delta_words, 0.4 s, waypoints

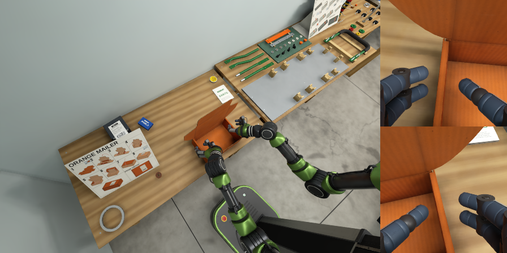R 313 955 446, -25 74 63, 90 -7 44, 34, tips 0 -26 145, 12 25 146, -12 25 147. L 112 957 300, -43 77 48, 79 6 60, 34, tips 0 26 145, 12 -25 146, -12 -25 147. Base. Camera 1885, 4 91 41, 100 -5 0

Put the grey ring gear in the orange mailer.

R right 15 up 22 away 10 tipaway 10 ccw 6 tipright 4 open 17t500488500i500511500m500511500 L left 1 up 19 near 33 cw 5 tipleft 1 open 17t500511500i500489501m500489500 B500500500
